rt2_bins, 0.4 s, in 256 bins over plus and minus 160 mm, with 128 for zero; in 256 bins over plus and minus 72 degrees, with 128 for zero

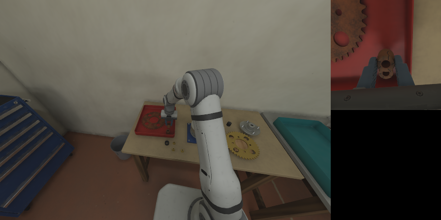R 549 235 69, 0 0 -100, 9 -100 0, 28. Base. Head 10 42. Camera 6 166 703, 73 13 -67, 18 -98 0

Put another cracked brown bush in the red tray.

0 128 130 109 128 128 127 255 128 128 128 128 128
